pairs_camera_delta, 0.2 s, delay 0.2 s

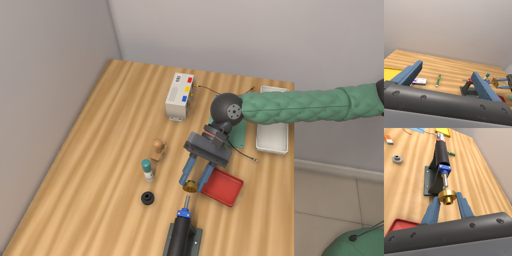R -2 141 764, -44 90 1, -86 -42 -30, 37. L 81 388 335, -92 -16 35, 34 -78 53, 110. Camera 823, -1 -60 -80

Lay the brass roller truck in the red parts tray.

R: position x=+12 y=-20 z=+16 rotation rx=+12.8 ry=-5.8 rz=-2.8 grip=-37 | L: position x=+0 y=+0 z=+0 rotation rx=+0.0 ry=-0.1 rz=+0.0
